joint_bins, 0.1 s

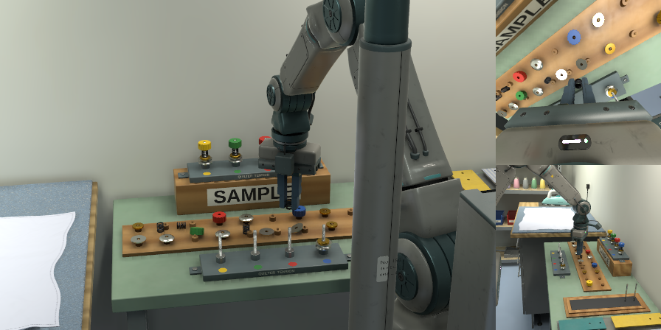R joints -13 29 -6 105 4 46 37, 551 75 83, 1 0 -100, -53 -85 0, 13. Torso joints 507. Base. Camera -845 465 791, 90 -20 -40, -22 -97 -2

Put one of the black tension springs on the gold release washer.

132 121 131 138 126 124 114 0 128 128 128 128
